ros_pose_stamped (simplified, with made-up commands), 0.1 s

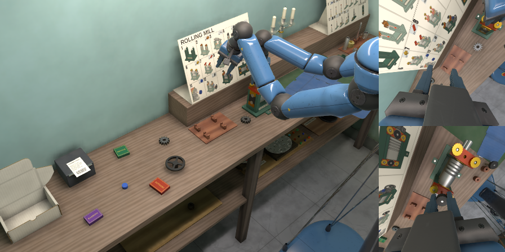R 664 -14 180, 0 0 -100, -76 -65 0, 25. L 695 176 317, 39 -2 -92, -88 -30 -36, 44. Base. Camera -272 1177 1224, 57 -48 -67, -64 -77 1
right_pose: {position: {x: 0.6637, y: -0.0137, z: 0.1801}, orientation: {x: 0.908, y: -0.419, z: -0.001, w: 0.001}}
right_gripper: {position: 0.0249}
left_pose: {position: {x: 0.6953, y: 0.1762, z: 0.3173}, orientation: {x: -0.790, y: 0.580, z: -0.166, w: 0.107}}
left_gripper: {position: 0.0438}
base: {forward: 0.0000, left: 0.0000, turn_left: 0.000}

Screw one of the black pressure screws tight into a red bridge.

right_pose: {position: {x: 0.6633, y: -0.0127, z: 0.1787}, orientation: {x: 0.788, y: -0.616, z: 0.003, w: 0.002}}
right_gripper: {position: 0.0000}
left_pose: {position: {x: 0.6956, y: 0.1765, z: 0.3170}, orientation: {x: -0.790, y: 0.580, z: -0.166, w: 0.106}}
base: {forward: 0.0000, left: 0.0001, turn_left: 0.000}
